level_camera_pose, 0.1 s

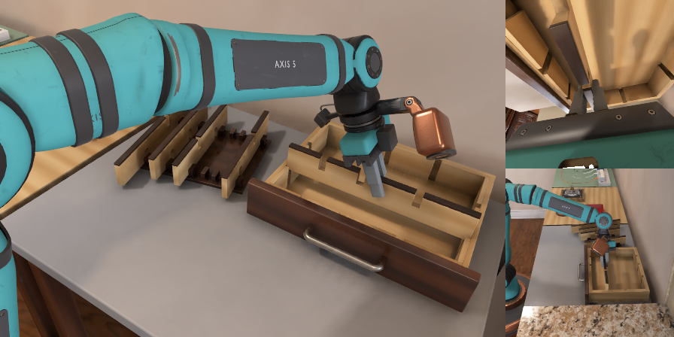R 240 493 589, 36 91 -22, 53 0 85, 12. Camera 588, 2 62 79, 100 -4 0
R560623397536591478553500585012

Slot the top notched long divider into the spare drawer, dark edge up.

R560626397536591478553500585000
